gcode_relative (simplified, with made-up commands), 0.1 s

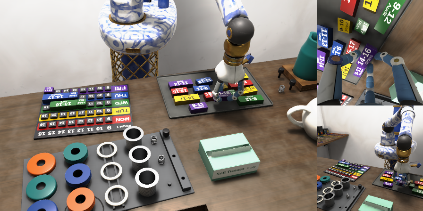R 482 371 61, -8 -1 -100, 98 18 -8, 33, tips 0 -34 148, 17 10 147, -18 10 146. Base. Camera 1272 171 706, -75 -2 -66, -4 100 1

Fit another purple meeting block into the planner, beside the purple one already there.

G91 G1 X0.3 Y-24.2 Z6.6 A-0.1 B0.1 C-7.8 S31.2
